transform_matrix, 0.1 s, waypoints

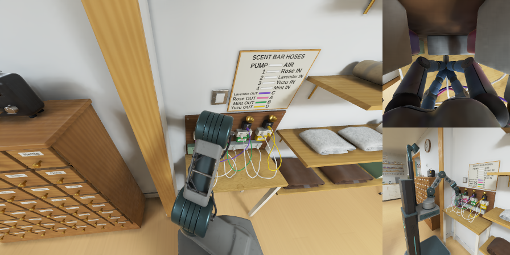R 550 -49 106, 28 -5 -96, -71 -69 -17, 6, tips 0 -15 156, 14 0 156, 0 10 159, -9 0 157. Base. Camera 21 154 810, 75 -8 -66, -11 -99 0
matrix: 0.650 -0.706 0.280 0.550 -0.725 -0.687 -0.047 -0.049 0.226 -0.173 -0.959 0.106; gripper: 0.006; thumb: 0.000 -0.015 0.156; index: 0.014 0.000 0.156; middle: 0.000 0.010 0.159; ring: -0.009 0.000 0.157
base: 0.000 0.000 0.000

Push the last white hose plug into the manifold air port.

matrix: 0.654 -0.700 0.286 0.555 -0.720 -0.693 -0.048 -0.050 0.232 -0.174 -0.957 0.109; gripper: 0.000; thumb: 0.000 0.012 0.137; index: -0.025 0.000 0.123; middle: 0.000 -0.034 0.119; ring: 0.033 0.000 0.119
base: 0.000 0.000 -0.001
